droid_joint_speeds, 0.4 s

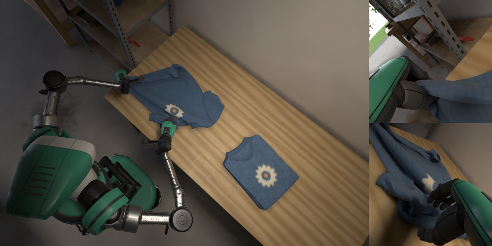R joints 82 57 -82 121 46 -44 42, 528 -69 867, 20 16 -97, 79 56 26, 49, tips 15 15 125, 21 79 125, 4 79 125, -13 80 122, -28 82 109. L joints 111 48 -119 96 49 -93 122, 584 360 841, 9 24 -97, -35 -90 -25, 0, tips 17 -40 125, 22 -53 126, 4 -47 125, -12 -47 122, -28 -49 109. Torso joints 189. Base. Camera 329 -389 2077, 23 21 -95, 68 -73 0

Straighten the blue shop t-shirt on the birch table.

[-0.10, -0.07, -0.12, -0.12, -0.21, 0.15, 0.08, 0.48, 0.000, 0.000, 0.000, 0.000, 0.000, 0.000, 0.000, 0.000, 0.000, 0.000, 0.000, 0.000, 0.000, 0.000, 0.000, 0.00, 0.00, 0.00, 0.00, 0.00, 0.00, 0.00, 1.00, 0.000, 0.000, 0.000, 0.000, 0.000, 0.000, 0.000, 0.000, 0.000, 0.000, 0.000, 0.000, 0.000, 0.000, 0.000, 0.000, 0.000, 0.000, 0.000]
